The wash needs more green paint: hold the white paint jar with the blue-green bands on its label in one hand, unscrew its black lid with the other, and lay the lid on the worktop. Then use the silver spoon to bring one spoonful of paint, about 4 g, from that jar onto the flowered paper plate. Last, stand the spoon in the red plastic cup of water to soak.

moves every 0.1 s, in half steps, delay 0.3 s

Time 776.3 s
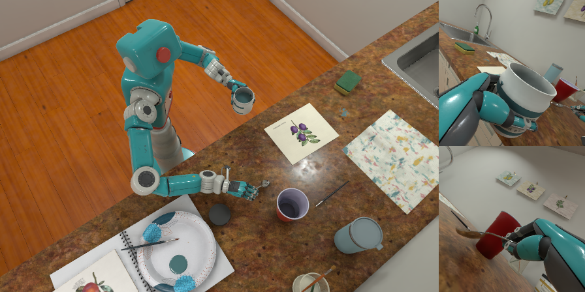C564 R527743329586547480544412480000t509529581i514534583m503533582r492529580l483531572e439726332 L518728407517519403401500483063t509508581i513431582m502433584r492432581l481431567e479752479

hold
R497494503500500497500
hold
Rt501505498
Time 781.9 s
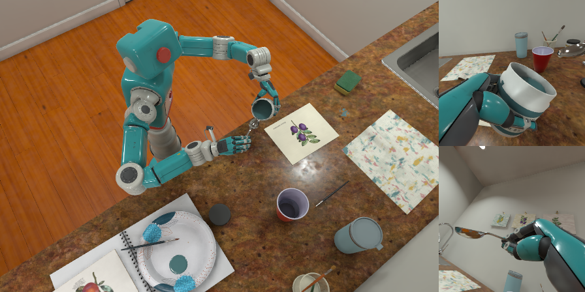C564 R519701356595518526525407472000t509529581i514533583m503533583r492529580l483531572e432717330 L533713390468571437411499545063t509507581i514430582m502432583r492431581l481431567e499715457

R521506551487498506500e548512509
R519510550487500506500e546508510
R517512544487500506500e542506511
R513518536481500509500
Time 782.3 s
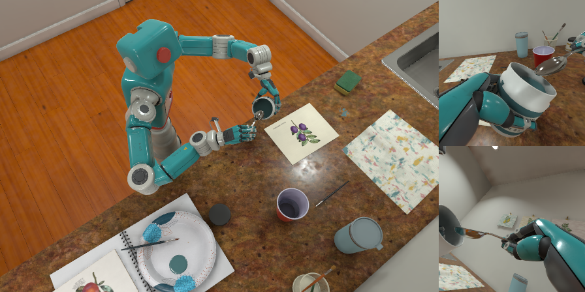C564 R523702365594525524530407481000t509529581i514533583m503533583r492529580l483531572e440720331 L534712390470574440411500545063t509507581i514430582m502432583r492431581l481431567e499713456

R510522526477500510500
R506518519479500510500
R502512511485500507500
R498508507
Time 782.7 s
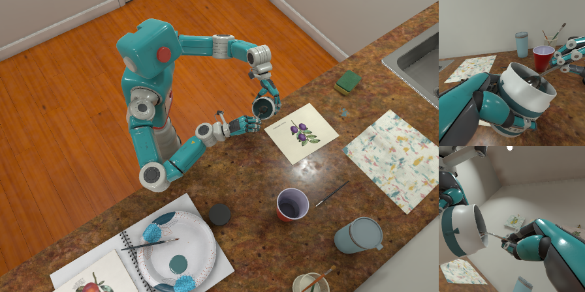C564 R527706373592534520536407493000t510529581i514533583m503533583r492529580l483531572e448721333 L534712390470574440411500545063t509507581i514430582m502432583r492431581l481431567e499713456

R497502503500500500500
R496502498512500495500
R493502495524500487500
R491506492535500483500r500504500l499503500
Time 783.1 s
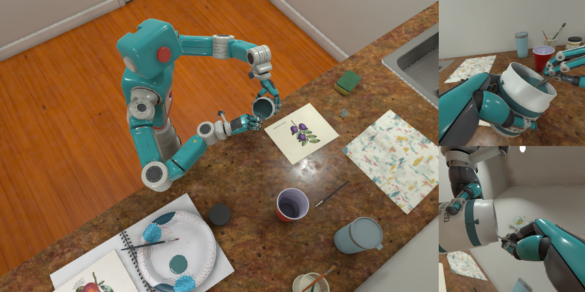C564 R528709375590539517539408501000t510529581i514533583m503533583r492529580l483531572e450720334 L534712390470574440411500545063t509507581i514430582m502432583r492431581l481431567e499713456

R492508491541500480500
R495510494543500479500e506538510
R495508497538500480500e512532514
R494500500525500486500t501507498i499495498m500498499
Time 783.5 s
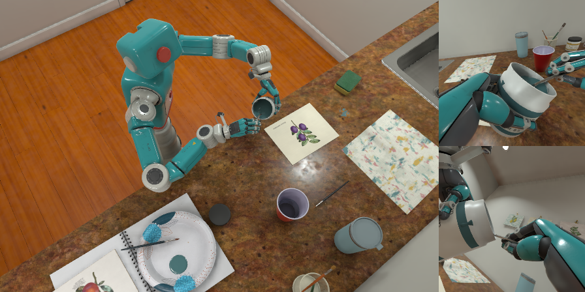C564 R527709373593526524531407482000t510529581i514533583m503533583r492530580l482532572e449724334 L534712390470574440411500545063t509507581i514430582m502432583r492431581l481431567e499713456

R494496500510500494500
Rt501508497
Ri499494498
Rt501504499i500496499
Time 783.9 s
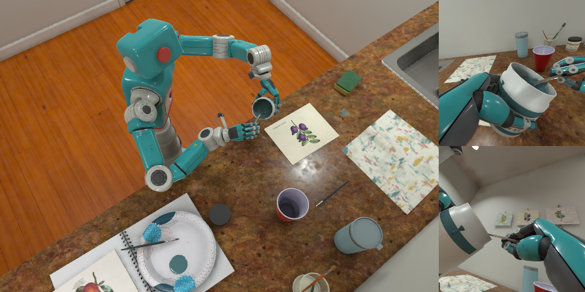C564 R527710372596509528520410461000t509529581i514533583m503533583r492533580l482534572e449731336 L534712390470574440411500545063t509507581i514430582m502432583r492431581l481431567e499713456

hold
hold
hold
hold
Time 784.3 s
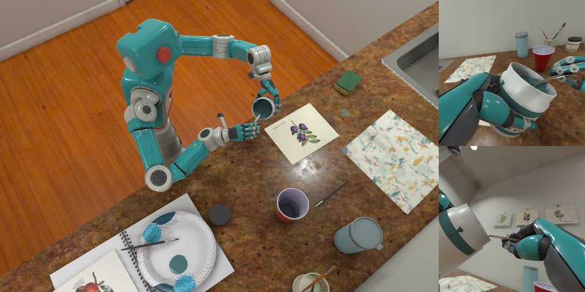C564 R526710372596509528520410461000t509529582i514534583m503533583r492533580l482534572e449731336 L534712390470574440411500545063t508507581i514430582m502432583r492431581l481431567e499713456

hold
hold
hold
hold
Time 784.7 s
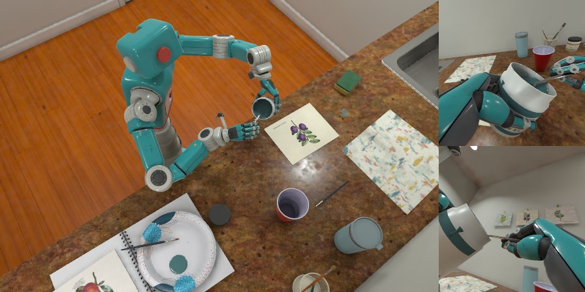C564 R526710372596509528520410461000t509529582i515533583m503533583r492533580l482534572e449731336 L534712390470574440411500545063t508507581i514430582m502432583r492431581l481431567e499713456

hold
hold
Ri499497499
hold
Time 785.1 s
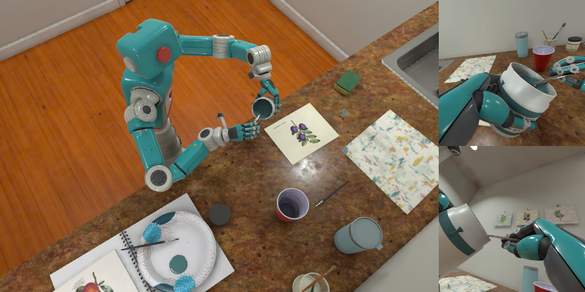C564 R526710372596509528520410461000t509529582i515533583m503533583r492533580l482534572e449731336 L534712390470574440411500545063t508507581i514430582m502432583r492431581l481431567e499713456

hold
hold
hold
hold
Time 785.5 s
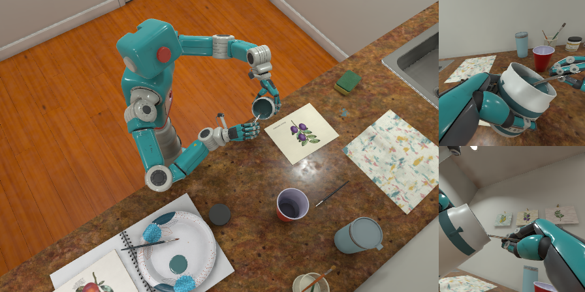C564 R526710372596509528520410461000t509529582i514534583m503533583r492533580l482534572e449731336 L534712390470574440411500545063t508507581i514430582m502432583r492431581l481431567e499713456

hold
hold
hold
hold
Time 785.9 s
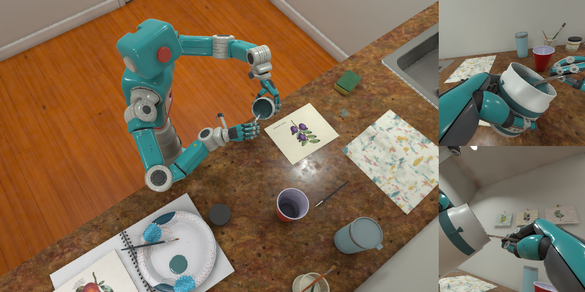C564 R526710372596509528520410461000t509529582i514534583m503533583r492533580l482534572e449731336 L534712390470574440411500545063t508507581i514430582m502432583r492431581l481431567e499713456

hold
hold
Rt500504498
hold
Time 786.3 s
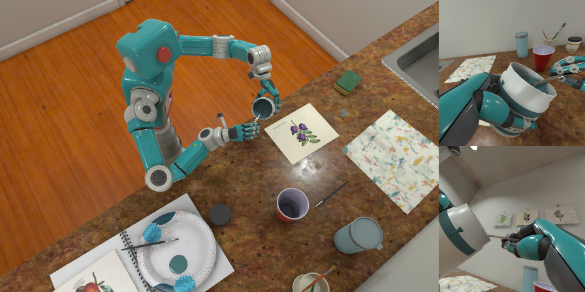C564 R526710372596509528520410461000t509529582i514534583m503533583r492533580l482534572e449731336 L534712390470574440411500545063t508507581i514430582m502432583r492431581l481431567e499713456

Ri500497499
hold
R497498503502500499500
hold
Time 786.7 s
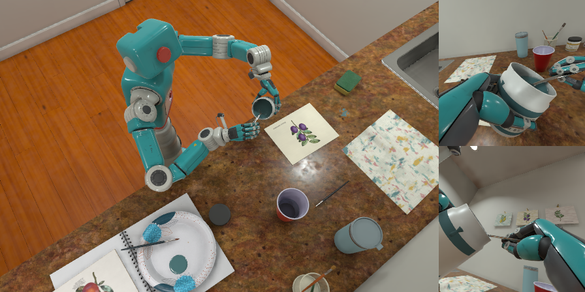C564 R526710372596509528520410461000t509529582i514533583m503533583r492533580l482534572e449731336 L534712390470574440411500545063t508507581i514430582m502432583r492431581l481431567e499713456

R497498503502500496500
R496498501503500495500
R497498500505500493500
R496498498506498492500
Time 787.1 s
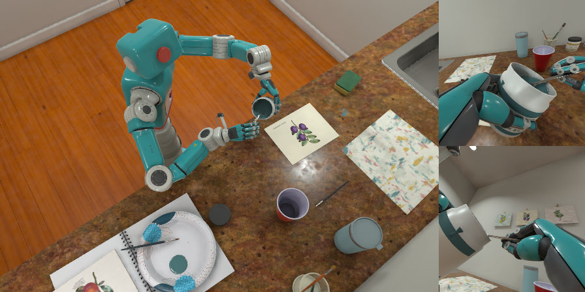C564 R526710372596508528519410460000t509529581i515533583m503533583r492533580l482534572e449731336 L534712390470574440411500545063t508507581i514430582m502432583r492431581l481431567e499713456

R494498500508498491500
R493498498506500489500
R493496495505500490500i499497499
R493494495505498493500
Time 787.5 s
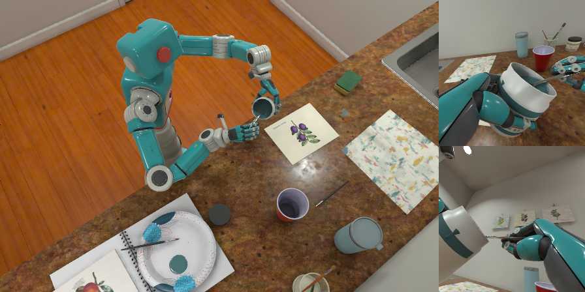C564 R526710372596502529515411457000t509529581i515533583m503533583r492533580l482534572e449732336 L534712390470574440411500545063t508507581i514430582m502432583r492431581l481431567e499713456

R492492494505498493500
R492492494505500493500
R493494495503500495500
R495494497
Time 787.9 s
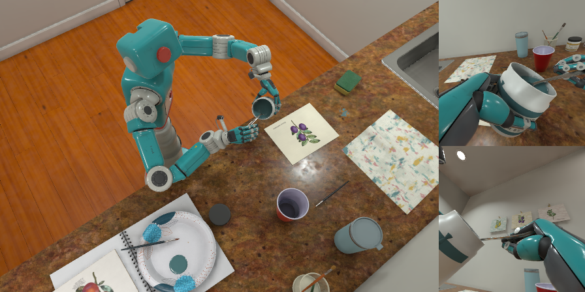C564 R525709370595495530510412453000t509529581i514533583m503533583r492533580l482534572e449733337 L534712390470574440411500545063t508507581i514430582m502432583r492431581l481431567e499713456

R496494498500500497500
R496496498
R496498501
hold
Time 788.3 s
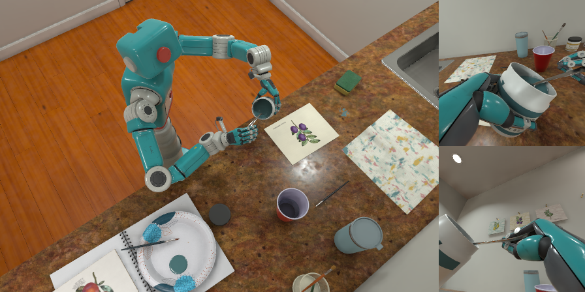C564 R524708369595491530507413451000t509529581i514533583m503533583r492533580l482534572e448733336 L534712390470574440411500545063t508507581i514430582m502432583r492431581l481431567e499713456

hold
hold
R497496503498500501500t501503499i500498499m500499499l500501500
R497494503495500504500t500498500i500502500m500502500r500503501l500504500
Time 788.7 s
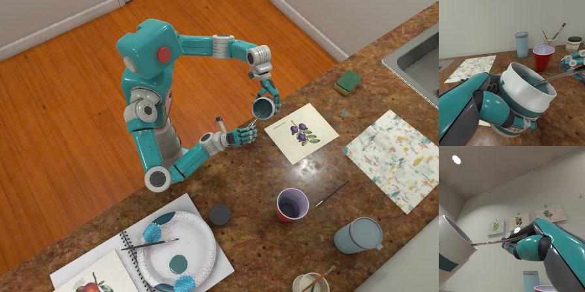C564 R524708368595490529506413451000t509529581i514533583m503533583r492533580l482534572e448733336 L534712390470574440411500545063t508507581i514430582m502432583r492431581l481431567e499713456

R498492504491500508500t500489500i500510500m500511500r500509500l499512500
R498492504487500509500t500493500i501508501m500506500r500506500l500506500
R498492504485500510500t500485500i500516500m500514500r500511500l500511500
R498490504485500513500t500495500i500506499m500504500r500505500l501504499
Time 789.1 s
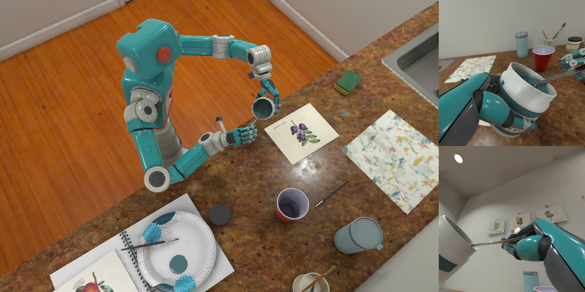C564 R524707368595493530508412453000t509528582i514533583m503534583r492534580l482536572e447733336 L534712390470574440411500545063t508507581i514430582m502432583r492431581l481431567e499713456

R500490506485500513500t501489500i499510499m500511500r500512500l500509500
R500490506484500512500t501497500i499503499m500504500r500506500l500505500
R500490506482500513500t501493501i499507500m500508500r500509500l500509500
R500490506482500513500t500495500
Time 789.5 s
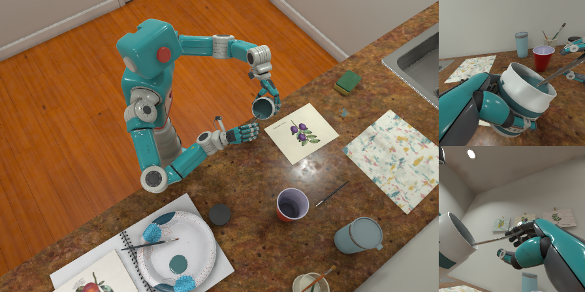C564 R524706369595505530516409463020t509516582i515546583m503545583r492544580l482546572e446729334 L534712390470574440411500545063t508507581i514430582m502432583r492431581l481431567e499713456

R500488506485500513500t500496500
R500490506485500513500
R500490506485500513500
R500492506485500510500
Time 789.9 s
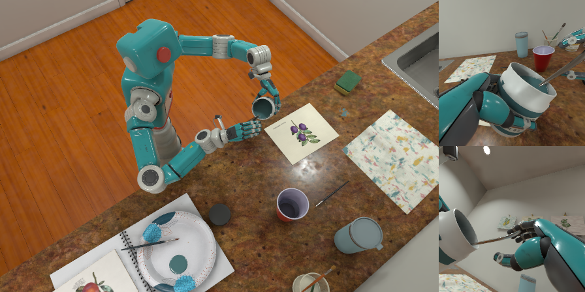C564 R525705369594517528525407474034t510509582i514553583m503553583r492554580l482555572e445725333 L534712390470574440411500545063t508507581i514430582m502432583r492431581l481431567e499713456

R500494506488500508500
R498494504494500505500
hold
hold
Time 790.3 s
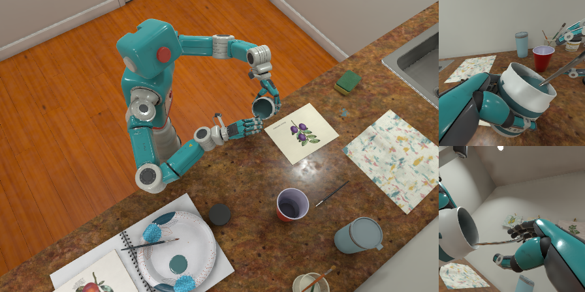C564 R526703370592528526533407484036t510508582i513554583m503554583r492554580l482556572e445722332 L534712390470574440411500545063t508507581i514430582m502432583r492431581l481431567e499713456

hold
hold
hold
hold
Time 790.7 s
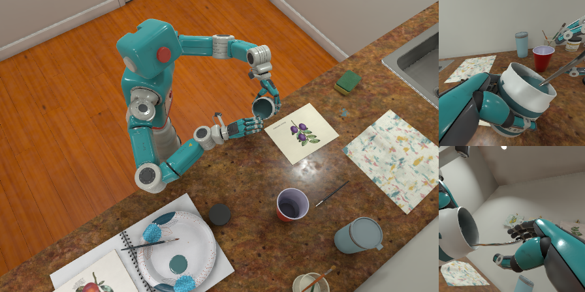C564 R526703370592530526534407486036t510508582i513554583m503554583r492554580l482556572e445720332 L534712390470574440411500545063t508507581i514430582m502432583r492431581l481431567e499713456

hold
hold
hold
hold
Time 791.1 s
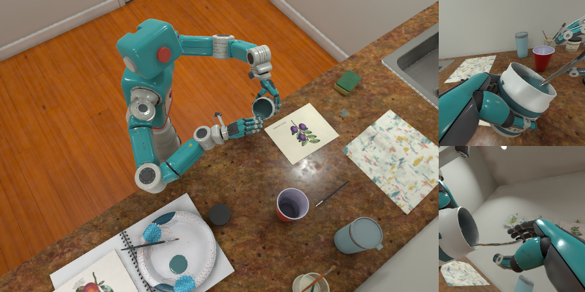C564 R526703370592530526534407486036t510508582i513554583m503554583r492554580l482556572e445721332 L534712390470574440411500545063t508507581i514430582m502432583r492431581l481431567e499713456

hold
hold
hold
hold
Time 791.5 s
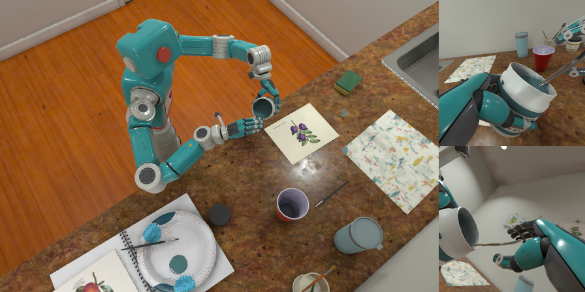C564 R526703370592530526534407486036t510508582i513554583m503554583r492554580l482556572e445721332 L534712390470574440411500545063t508507581i514430582m502432583r492431581l481431567e499713456

hold
hold
hold
hold
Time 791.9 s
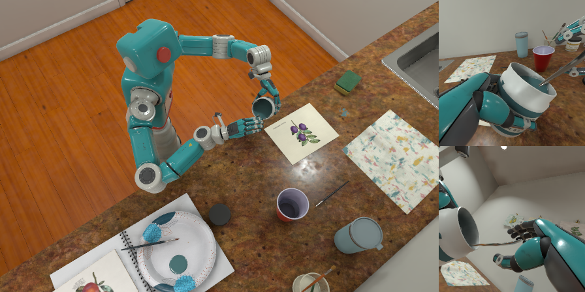C564 R526703370592530526534407486036t510508582i513554583m503554583r492554580l482556572e445721332 L534712390470574440411500545063t508507581i514430582m502432583r492431581l481431567e499713456

R495498504494502500500
R495500504489504499500
R495500507482510497500
R494500508476514497500
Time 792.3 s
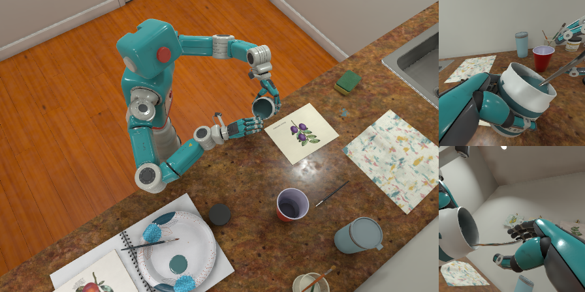C564 R526703370592530525534407486036t510508582i513554583m503554583r492554580l482556572e445721332 L534712390470574440411500545063t508507581i514430582m502432583r492431581l481431567e499713456

R491500508472518495500
R491500508469518495500
R491500508469518495500
R491498508469518495500t500502500i500499500m500499500r500498500l500498500
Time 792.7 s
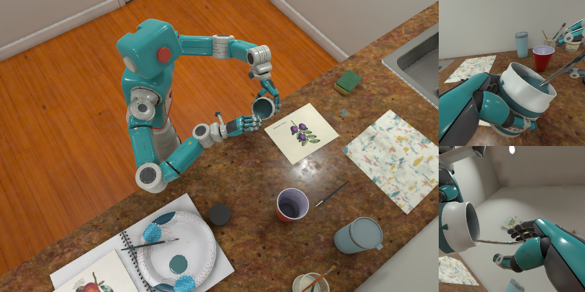C564 R525703370594531513532405497036t510508582i513554583m503554583r492554580l482556572e446720332 L534712390470574440411500545063t508507581i514430582m502432583r492431581l481431567e499713456

R492500509469518495500t500508500i500496500m500498500
R492500509468520493500t500504500m500495500r500496500l500496500
R491500508468520493500t500505500m500498500l500497500e514496504
R491500508469518495500i500496500m500495500r500496500l500496500
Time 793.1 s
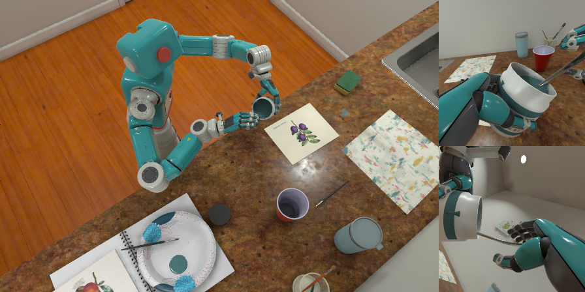C564 R524703371596529494529406514035t510509582i513553583m503554583r492553580l482555572e447720333 L534712390470574440411500545063t508507581i514430582m502432583r492431581l481431567e499713456

R491502508469518495500t500504500i500497500m500499500r500496500l500496500
R492502509469518495500t500507499i500496499m500498499r500496500l500496500
R494500508470518497500t500501500i500498500m500499500r500497500l500497500
R494500508473516497500t500506498i500496499m500497499
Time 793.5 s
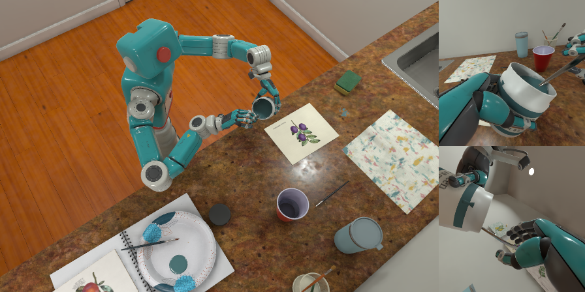C564 R522704372594521474529410532025t510514582i513548583m503549583r492549580l482551572e449719333 L534712390470574440411500545063t508507581i514430582m502432583r492431581l481431567e499713456

R494500505479512497500t500501500i501500500m500499500
R495500504487508498500t501507499i500497500m500498500
R495500504493504498500t500499500i500500501m499500500
Rt500505499i500496500m500498500
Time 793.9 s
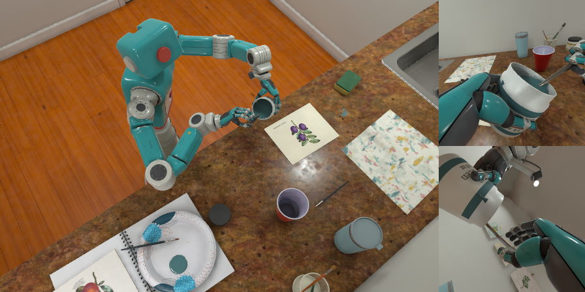C564 R521704372591511459531417546016t510519581i513545582m503547582r492546580l482547572e452720335 L534712390470574440411500545063t508507581i514430582m502432583r492431581l481431567e499713456

Rt500494501i500501500m500499500
Rt500495501
hold
R498498501
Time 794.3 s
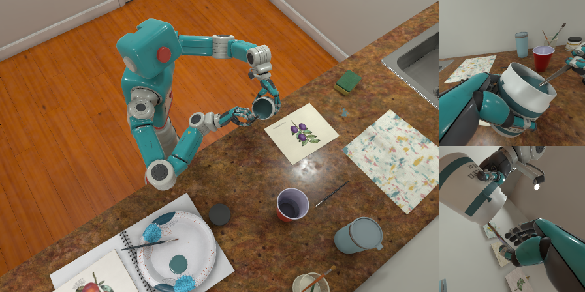C564 R521704373590509457532419549012t510522581i514543583m503546582r492546580l482547572e453721335 L534712390470574440411500545063t508507581i514430582m502432583r492431581l481431567e499713456

Rt500504500i500495500m500496500r500495500l500495500
Ri500495500
Ri500495500m500495500r500495500l500495500
Rt500503500i500495500m500495500r500495500l500494500
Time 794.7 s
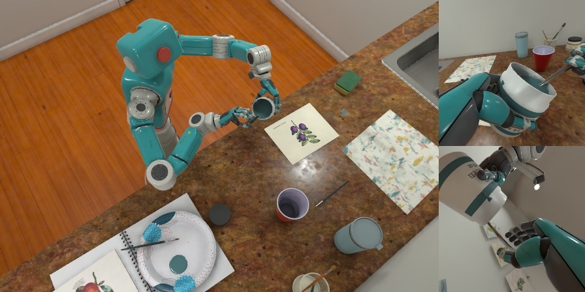C564 R521704372590509457532419549018t510517582i514545583m503545582r492546580l482547572e453720335 L534712390470574440411500545063t508507581i514430582m502432583r492431581l481431567e499713456

Rt500503500i500495500m500495500r500495500l500494500
Rt500503500i500495500m500495500r500495500l500494500
Rt500504500i500494499m500495500r500495500l500495500
Rt500504500m500495500r500496500
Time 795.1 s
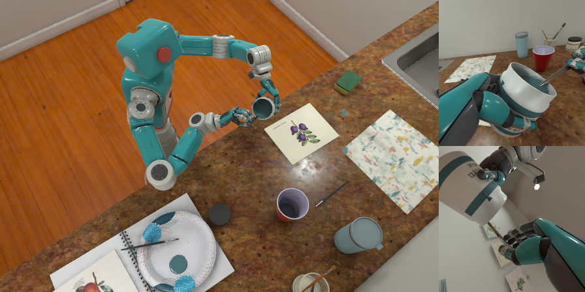C564 R521704372590509457532419549007t510522582i514538583m503539583r492539580l481540572e453720335 L534712390470574440411500545063t508507581i514430582m502432583r492431581l481431567e499713456

Rt500502500i500499500m500498500r500496500l500497500
Rt500507497i500496498m500500499r500495500l501496500
Rt501514494i499493497m500499498
Rt502518491i499490495m500497497r501496498
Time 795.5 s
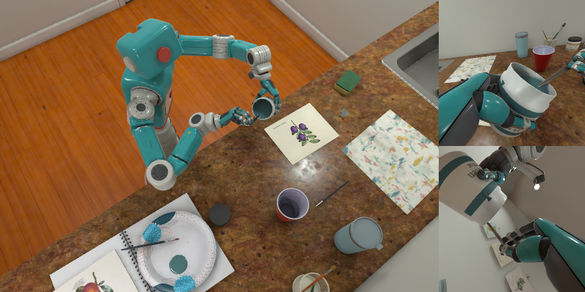C564 R521704372590509457532419549000t510524582i514534583m503534583r492534581l481534572e453720335 L534712390470574440411500545063t508507581i514430582m502432583r492431581l481431567e499713456

Rt502517492m500497498r501495497
Rt501516493i499490496
Rr501496498
Ri499489495
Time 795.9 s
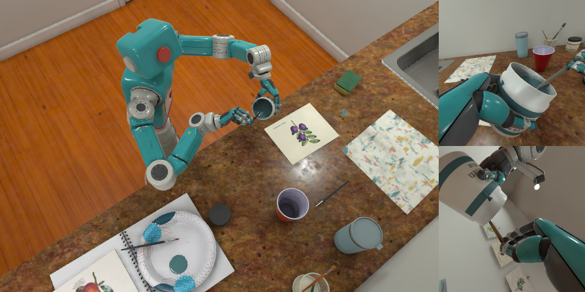C564 R521704372590509457532419549000t511526581i514534583m503533581r491532581l482531573e453720335 L534712390470574440411500545063t508507581i514430582m502432583r492431581l481431567e499713456

Rt500515493
hold
hold
hold
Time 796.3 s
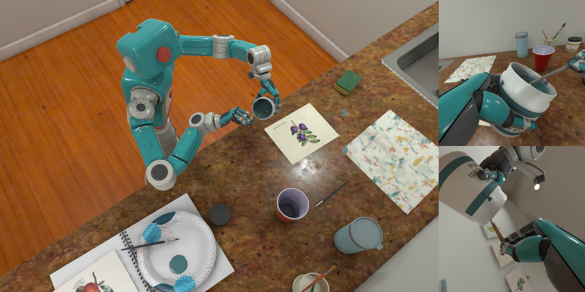C564 R521704372590509457532419549000t511527581i511535583m502533581r491530580l482530572e453720335 L534712390470574440411500545063t508507581i514430582m502432583r492431581l481431567e499713456

hold
Rt499514493i501488494
hold
hold
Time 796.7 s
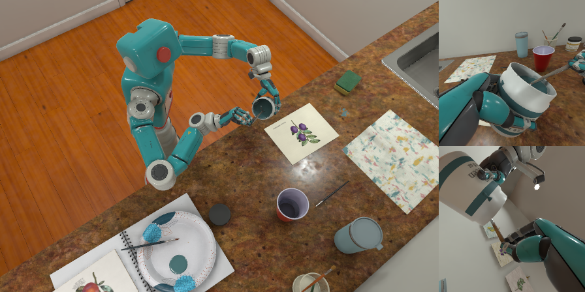C564 R521704372590509457532419549000t511527581i511535583m502533581r492531580l482530572e453720335 L534712390470574440411500545063t508507581i514430582m502432583r492431581l481431567e499713456

Rt499516493i498491496m500498500
hold
hold
hold
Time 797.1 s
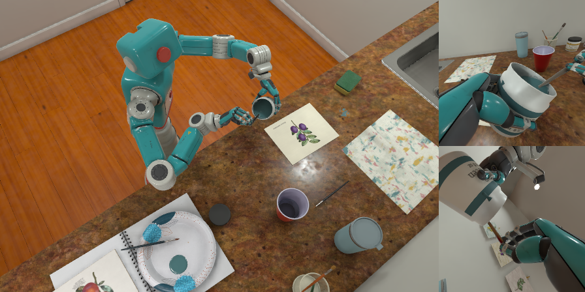C564 R521704372590509457532419549000t511525582i516533582m502533581r491531581l482530572e453720335 L534712390470574440411500545063t508507581i514430582m502432583r492431581l481431567e499713456

hold
hold
hold
hold
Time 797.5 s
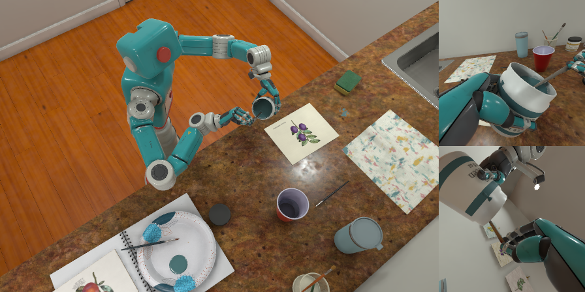C564 R521704372590509457532419549000t511526581i514534583m502533582r491531581l482530572e453720335 L534712390470574440411500545063t508507581i514430582m502432583r492431581l481431567e499713456

hold
hold
hold
hold
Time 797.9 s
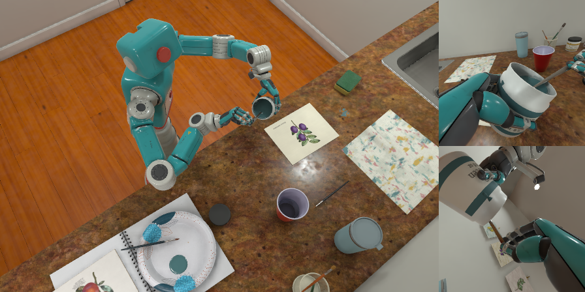C564 R521704372590509457532419549000t511526581i514534583m502533582r491531581l482530572e453720335 L534712390470574440411500545063t508507581i514430582m502432583r492431581l481431567e499713456

hold
Rt498515493i499490495m501497498r501495498
hold
hold
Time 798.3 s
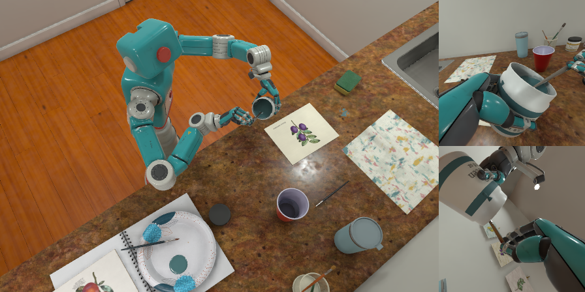C564 R521704372590509457532419549000t511526581i514534583m502533582r491531581l482530572e453720335 L534712390470574440411500545063t508507581i514430582m502432583r492431581l481431567e499713456

hold
Ri502489495m500498499
hold
hold
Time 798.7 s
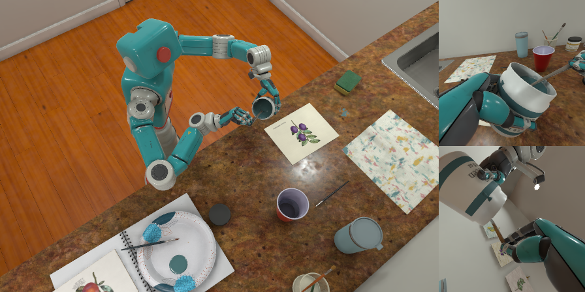C564 R521704372590509457532419549000t510526581i511534582m503532581r491530580l482530572e453720335 L534712390470574440411500545063t508507581i514430582m502432583r492431581l481431567e499713456

hold
hold
hold
hold
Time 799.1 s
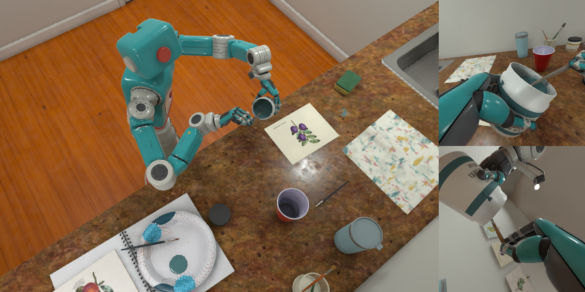C564 R521704372590509457532419549000t510526581i511534582m503532581r491530580l482530572e453720335 L534712390470574440411500545063t508507581i514430582m502432583r492431581l481431567e499713456

hold
hold
hold
hold
